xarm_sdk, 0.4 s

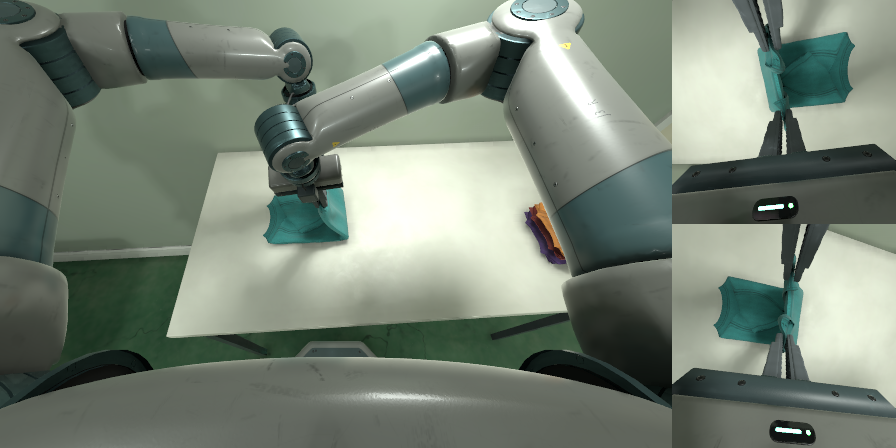R 489 37 165, 32 -12 -94, 6 -99 15, 7. L 613 46 166, -2 -15 -99, -5 99 -15, 7. Base. Head 0 57. Camera 126 1 636, 54 0 -84, 0 -100 0
right.set_servo_cartesian([489.2, 37.2, 165.5, 170.9, -17.7, 6.2])
right.set_gripper_position(46)
left.set_servo_cartesian([612.6, 46.2, 166.1, -171.6, -1.4, -177.1])
left.set_gripper_position(49)
base.move(0.0, 0.0, 0.0)
head.move(0.0, 57.3)

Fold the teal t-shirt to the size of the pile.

right.set_servo_cartesian([485.4, 97.4, 137.9, 168.5, -17.6, 6.6])
right.set_gripper_position(45)
left.set_servo_cartesian([608.6, 106.0, 137.9, -169.2, -1.6, -177.2])
left.set_gripper_position(43)
